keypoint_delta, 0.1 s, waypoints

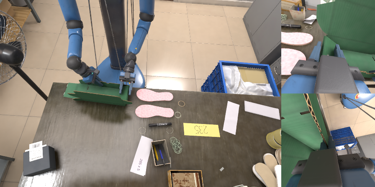R -210 936 567, 50 87 -3, 11 -3 99, 7. L -51 909 490, -12 28 -95, -99 -2 12, 46. Base. Camera 973, 4 88 47, 100 -5 0

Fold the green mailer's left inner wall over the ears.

R500502500501501508499501494 L498507494506485495497481497 B500500500
